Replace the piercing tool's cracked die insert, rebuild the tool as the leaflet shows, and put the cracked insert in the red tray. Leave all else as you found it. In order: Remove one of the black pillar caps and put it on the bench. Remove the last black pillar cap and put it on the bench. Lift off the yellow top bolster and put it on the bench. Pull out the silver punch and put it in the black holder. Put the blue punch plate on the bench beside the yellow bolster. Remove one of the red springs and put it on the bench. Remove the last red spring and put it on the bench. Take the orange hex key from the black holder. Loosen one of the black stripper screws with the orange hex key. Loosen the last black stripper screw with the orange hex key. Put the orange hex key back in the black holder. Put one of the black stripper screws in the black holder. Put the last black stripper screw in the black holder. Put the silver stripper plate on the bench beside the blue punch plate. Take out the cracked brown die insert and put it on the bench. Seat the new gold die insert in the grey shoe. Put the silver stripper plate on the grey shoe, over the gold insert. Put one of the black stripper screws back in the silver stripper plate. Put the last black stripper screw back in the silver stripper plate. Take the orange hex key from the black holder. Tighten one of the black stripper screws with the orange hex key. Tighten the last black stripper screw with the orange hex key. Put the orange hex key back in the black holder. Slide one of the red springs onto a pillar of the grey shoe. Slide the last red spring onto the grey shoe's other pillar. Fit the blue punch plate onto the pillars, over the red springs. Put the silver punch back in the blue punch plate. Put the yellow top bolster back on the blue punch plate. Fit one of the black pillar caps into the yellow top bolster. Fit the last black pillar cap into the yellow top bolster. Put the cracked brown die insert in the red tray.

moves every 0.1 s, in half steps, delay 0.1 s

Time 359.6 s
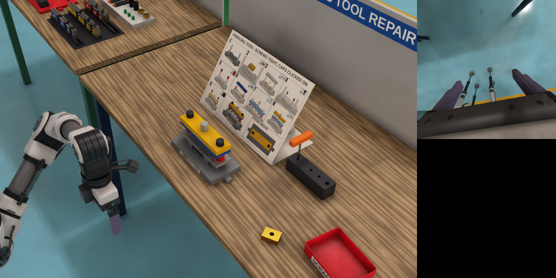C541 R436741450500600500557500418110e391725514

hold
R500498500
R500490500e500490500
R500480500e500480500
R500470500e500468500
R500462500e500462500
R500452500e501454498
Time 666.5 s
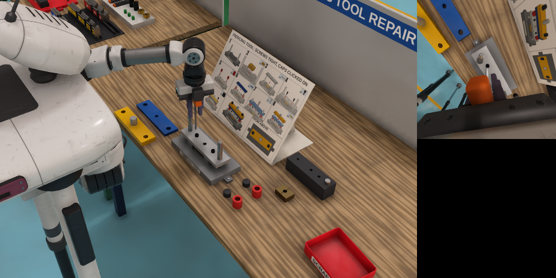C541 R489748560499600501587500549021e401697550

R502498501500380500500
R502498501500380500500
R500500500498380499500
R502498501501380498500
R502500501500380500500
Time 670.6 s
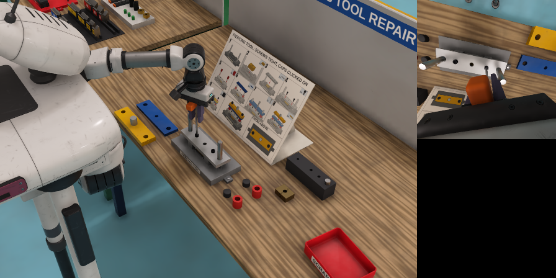C541 R490754561501600500420501560021e400699550

R498512496498626503500
R498512496498624503500
R497504498499624502500
R497502498499624502500
R497502498499614502500
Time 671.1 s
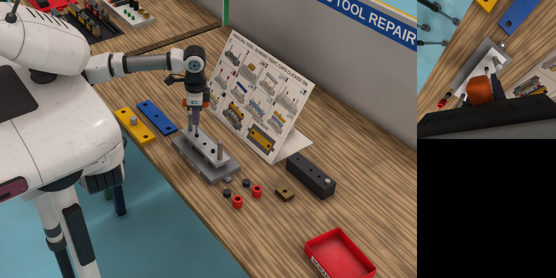C541 R489756560500600500526500597021e401706551

R497502498501600503500
R497504498501580503500
R497504498499566502500
R497504498499558502500
R497504498502554501500
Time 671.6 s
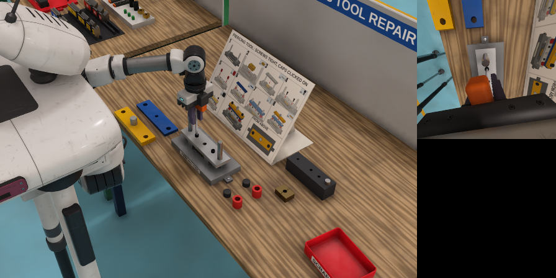C541 R489756560500600500579500562021e401708552

R497504498502544501500
R497504498502534501500
R497504498502528501500
R497504498500526500500
R497504498500524500500
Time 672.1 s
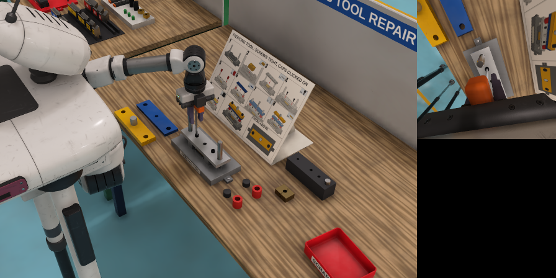C541 R489756560500600501591500542022e401709552

R497504498502524501500
hold
hold
hold
R498504496500482500500e500504500
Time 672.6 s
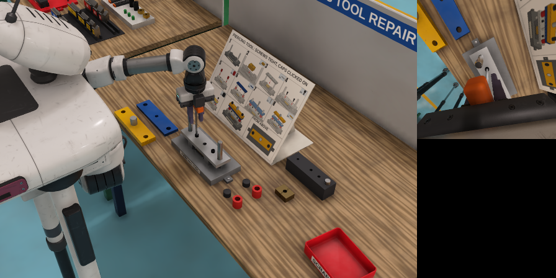C541 R489756560500600501593500536022e401709552

R498504496500460500500
R497504498502464501500
hold
hold
hold
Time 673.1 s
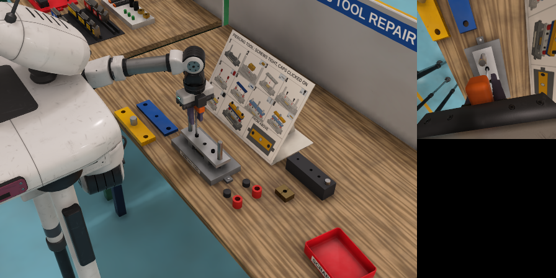C541 R489756560500600501585499553021e401709552

R498488499
R498472499e504470498
R498462499499500502500e502448494
R502462497500502500500e502454494
R515456489500510500500e517466500
R533452477500520500500
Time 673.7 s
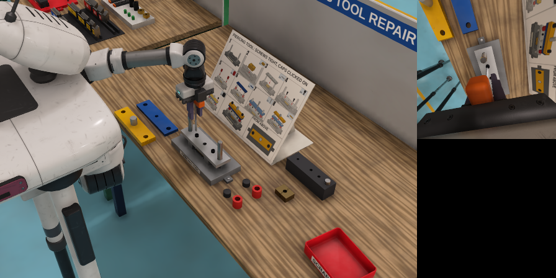C541 R489748559499600501585500552021e402700551

R560462459500534500500
R580482443498548499500
R595502439500556500500
R602514444500558500500
R606518449500560500500
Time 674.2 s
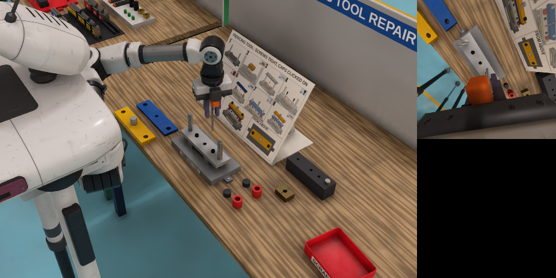C541 R505742549499600501597500522021e417698554

R608520455498560499500
R609520461499560497500
R612520468501560498500
R613518473501560498500
R616520480501560498500
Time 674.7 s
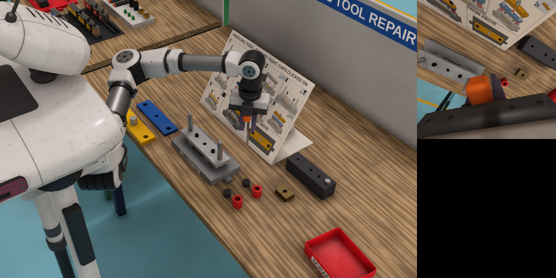C541 R532747538500600501595501470021e446701555

R616520487499560497500
R614518493501558498500
R602514500501550498500
R584512505501542498500
R559510506501530498500
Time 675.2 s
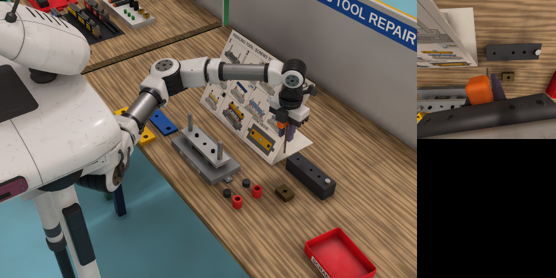C541 R563753535500600501566501425021e477705545

R537506506501518498500
R517502504501508498500
hold
hold
hold
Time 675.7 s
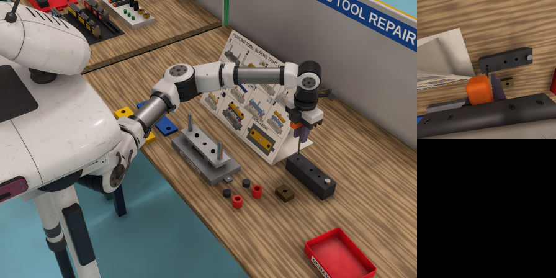C541 R570754536501600501556500417021e481705543

hold
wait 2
R503508499
R503518499
R503526499502502501500
R503528499
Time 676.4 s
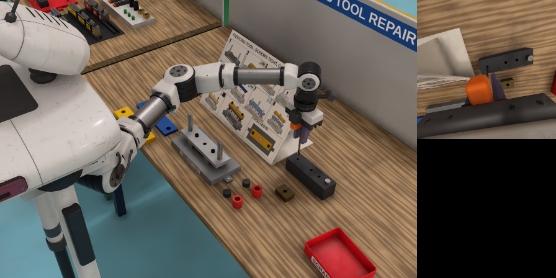C541 R570756536501600501556500417021e481707543

R503524499
R500520500
hold
R500504500
hold
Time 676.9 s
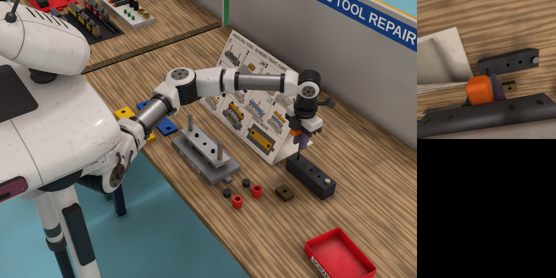C541 R570761536500600502556501417021e481708543

hold
R500514500
R500528500
R500544500
R500548500
R500542500
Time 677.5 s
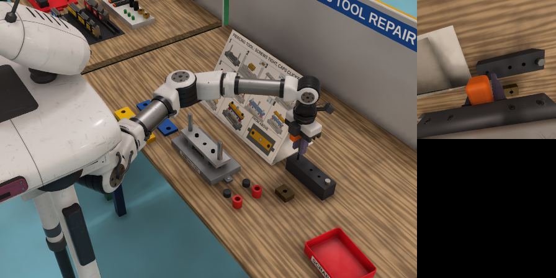C541 R571769536500600502556501417021e481712543

R499528502
R500512500
R500504500
hold
hold
hold
R500500500
hold
hold
hold
R500500500500500500531
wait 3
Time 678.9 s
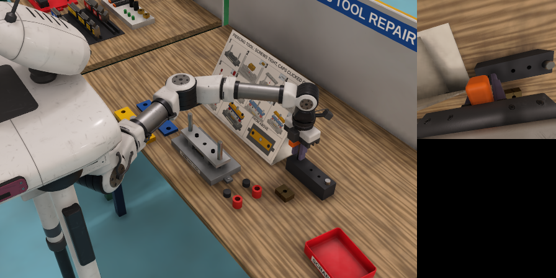C541 R570772536500600502556501417021e481714544

hold
hold
hold
hold
R500498500
R500488500
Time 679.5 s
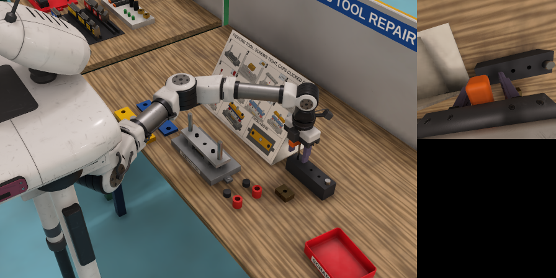C541 R570772536500600502556501417052e481714544

R500472500
R500450500
R500434500
R500426500
R498426499
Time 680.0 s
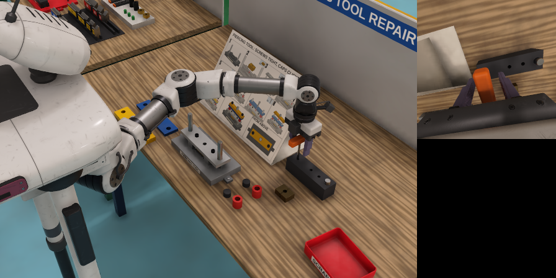C541 R570761536500600502556501417052e481707543

R498428499500498500500
R493434493500492500500
R478454482500480500500
R460480470500464500500
R442508458498448499500
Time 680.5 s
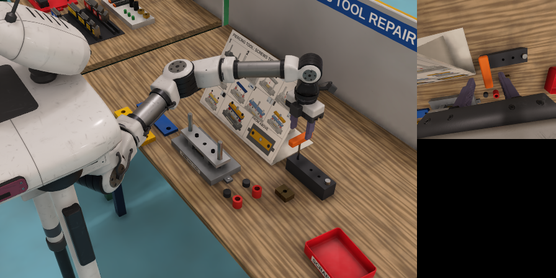C541 R567746534500600502563501423052e478700544

R431530448498438499500
R425548443497432501500
R422558441497428501500
R422562441497428501500
R422562441497428501500
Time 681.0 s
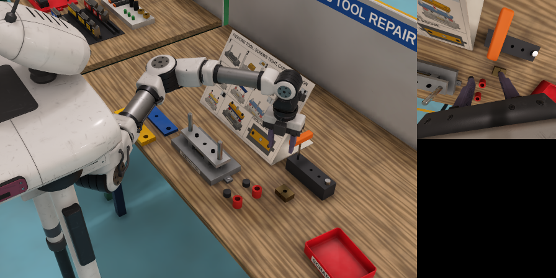C541 R550755520501600502595500469052e464703551

R422562441497428501500e459526518
R422560441497430501500
R423560442497430501500
R428556446499434502500
R438548453499444502500
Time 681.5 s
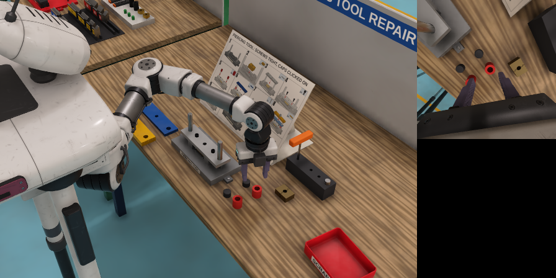C541 R530770505501600500595499530052e455708555

R452536464500456500500
R468524476500470500500
R483514486500482500500
R492506494
hold
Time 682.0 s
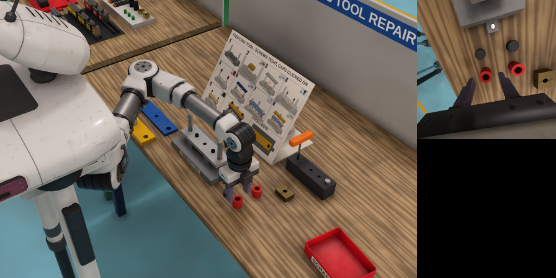C541 R521777498501600501582499557052e453710555

hold
hold
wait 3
R503508499
R504516501
R504528501
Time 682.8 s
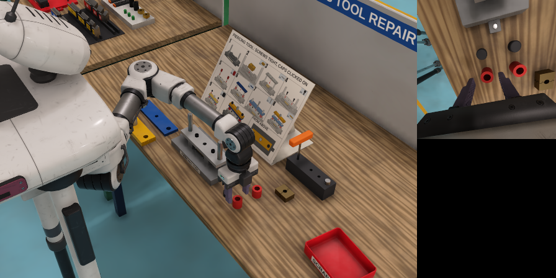C541 R521778498500600501582499557052e453710555

R502534501
R500532500
R500522500
R500510500
hold
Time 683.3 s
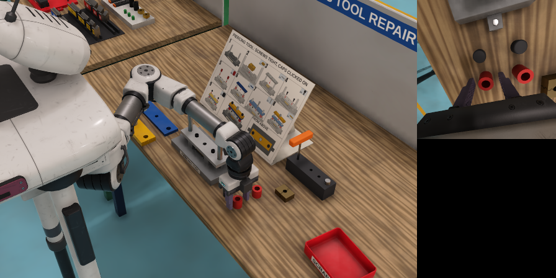C541 R521785498500600500582499557052e454713555

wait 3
R500500500500500500460
R500500500500500500460
R500500500500500500460
hold
hold
R500500500500500500461
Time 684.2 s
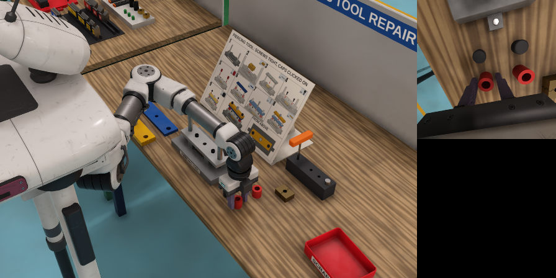C541 R521785498500600500582499557029e453713555

hold
hold
R498494499
R498482499
R497460501
R495436507
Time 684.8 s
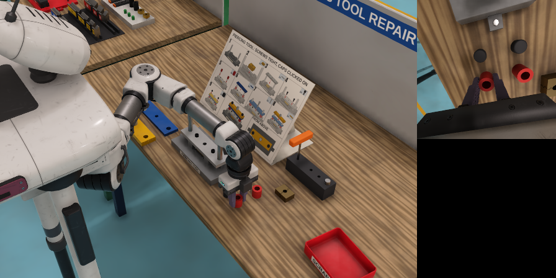C541 R521783498500600501582499557029e453713555

R492418522e471466504
R485408543
R478410560497500501500
R472418576
R471430584
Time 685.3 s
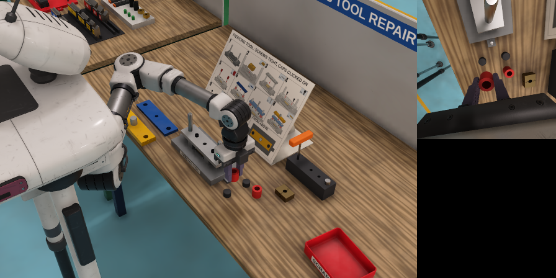C541 R517762507501600500582499557029e444704556

R469436591
R469442588
R469448581
R476460563
R485474543
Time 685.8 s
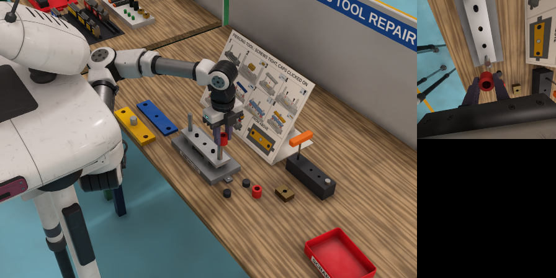C541 R509746529501600499582500557029e425699556

R493486524
R498494511
hold
hold
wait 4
R500512500
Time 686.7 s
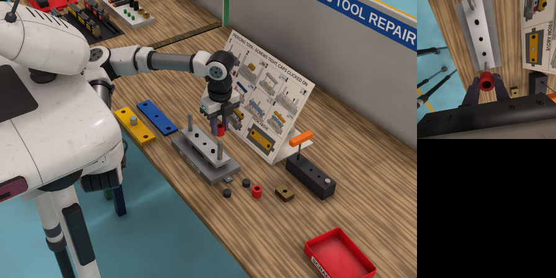C541 R508744533500600500582500557029e422698555

R502526501
R502538501
R503540499
R501534498
R500524500
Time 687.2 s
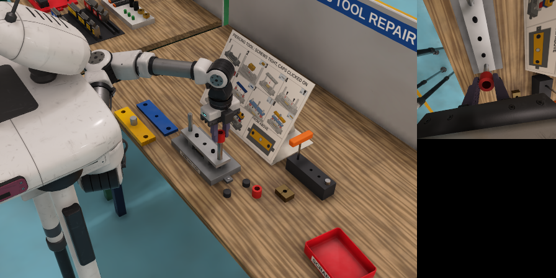C541 R508752533500600500582500557029e422702556

R500512500
R500506500
hold
hold
R500510500
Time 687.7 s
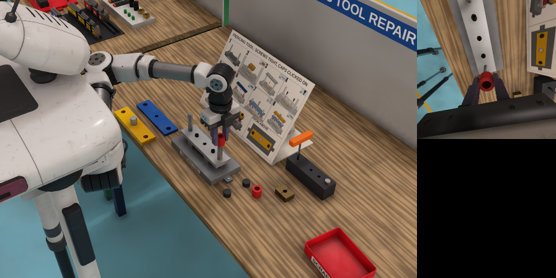C541 R508754533500600500582500557029e422703556

R500524500
R500546500
R500562500
R500562500
R499550502
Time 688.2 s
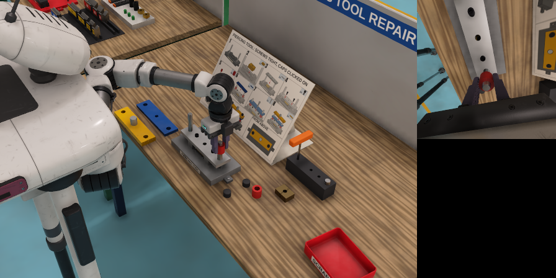C541 R508765533500600500582500557029e422708557

R500534500
R500522500
R500510500
hold
hold
R500504500
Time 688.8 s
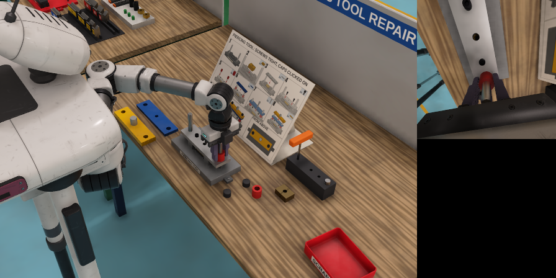C541 R508770533501600500582500557029e422710557

hold
hold
R500500500
hold
hold
hold
R500500500500500500523
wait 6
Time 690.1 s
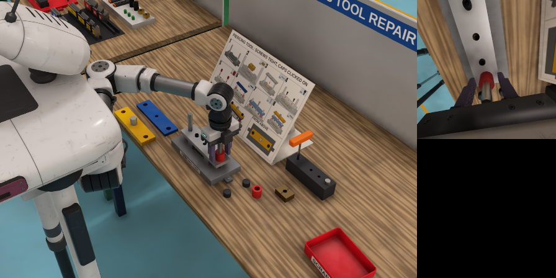C541 R508770533501600500582500557052e422710557

hold
R500496500
R500488500
R500472500
R503452499
R511444491
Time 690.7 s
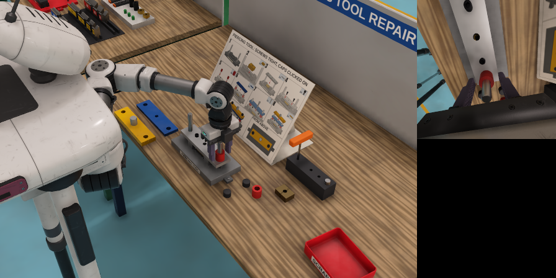C541 R508767533501600500582500557052e422709557

R527460475
R543488459
R559520446
R570544437
R575558433
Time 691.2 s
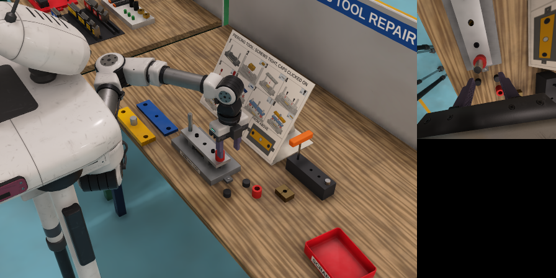C541 R518762524500600500582500557052e437705557

R571560435
R564554442
R552546453
R535532466
R521518480
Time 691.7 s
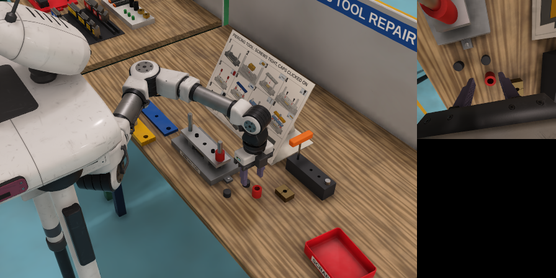C541 R534776510500600500582500557052e458711554

hold
hold
R500500500
hold
hold
hold
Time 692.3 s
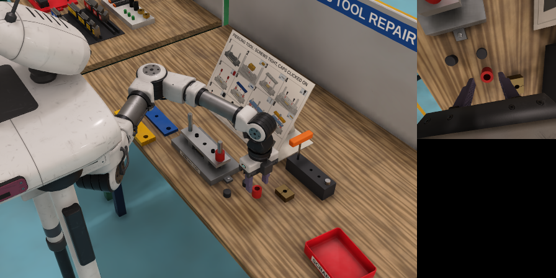C541 R536777508500600500582500557052e459712554

hold
R502508501
R504518501
R503530499e506524499
R500536500
R500532500
R500522500
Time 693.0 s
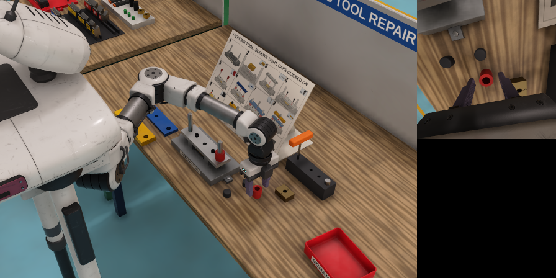C541 R536782508500600500582500557052e459715554

R500510500
hold
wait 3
R500500500500500500460
R500500500500500500460
R500500500500500500460
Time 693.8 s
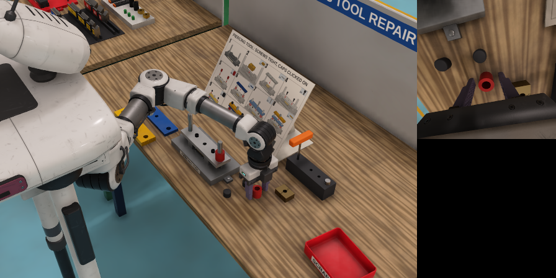C541 R536785508500600500582500557052e459717554

hold
R500500500500500500460
R500500500500500500470
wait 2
R500494500
R500484500
